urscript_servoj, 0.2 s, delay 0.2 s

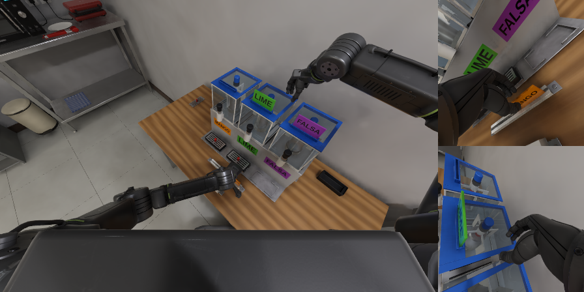R joints 90 60 -86 106 64 -70 51, 570 -264 408, -2 1 -100, 100 -2 -2, 31, tips 12 17 105, 19 61 105, 5 61 106, -8 34 55, -18 33 50. L joints 26 13 -77 90 -1 -58 39, 396 -73 66, 10 10 -99, -76 65 -1, 20, tips 13 -23 105, 20 -56 105, 5 -56 105, -8 -33 55, -18 -33 50. Torso joints 832. Base. Head 0 57. Camera 123 -2 763, 54 0 -84, 0 -100 0
servoj([1.5727, 1.0454, -1.5043, 1.8418, 1.1161, -1.2140, 0.8940]) # right
rq_move(156) # right
set_thumb([0.012, 0.017, 0.105]) # right
set_index([0.019, 0.061, 0.105]) # right
set_middle([0.005, 0.061, 0.106]) # right
set_ring([-0.008, 0.034, 0.055]) # right
set_little([-0.018, 0.033, 0.050]) # right
servoj([0.4573, 0.2303, -1.3379, 1.5748, -0.0093, -1.0088, 0.6733]) # left
rq_move(190) # left
set_thumb([0.013, -0.023, 0.105]) # left
set_index([0.020, -0.056, 0.105]) # left
set_middle([0.005, -0.056, 0.105]) # left
set_ring([-0.008, -0.033, 0.055]) # left
set_little([-0.018, -0.033, 0.050]) # left
set_torso([0.832])
set_base([0.000, 0.000, 0.0000])
set_head([0.0017, 0.9989])

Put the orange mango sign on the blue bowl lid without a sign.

rq_move(157) # right
servoj([0.4492, 0.2155, -1.3479, 1.5129, -0.0290, -0.9604, 0.6886]) # left
rq_move(239) # left
set_thumb([0.013, -0.032, 0.105]) # left
set_index([0.020, -0.049, 0.106]) # left
set_middle([0.005, -0.047, 0.105]) # left
set_little([-0.018, -0.032, 0.050]) # left
set_base([0.000, 0.000, -0.0001])
